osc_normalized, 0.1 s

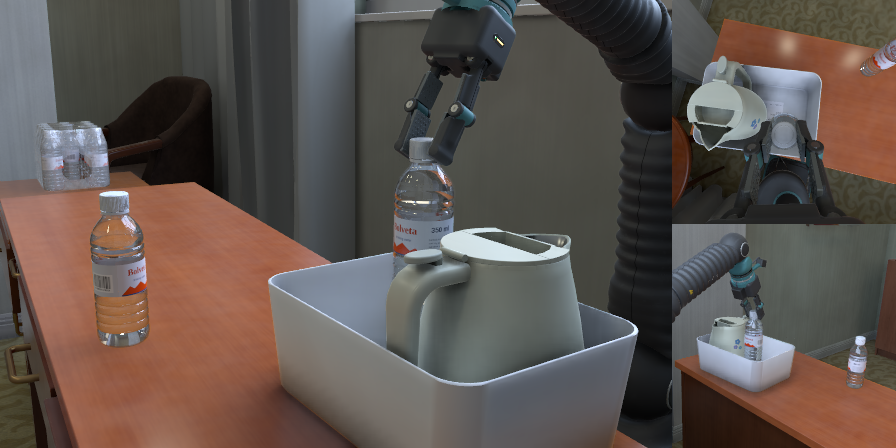R 525 119 238, 49 13 -86, 26 -97 0, 30. Camera 919 716 335, -43 -87 -24, -89 45 0

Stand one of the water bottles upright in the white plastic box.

[0.005, 0.002, -0.101, 0.000, 0.000, 0.000, 0.69]
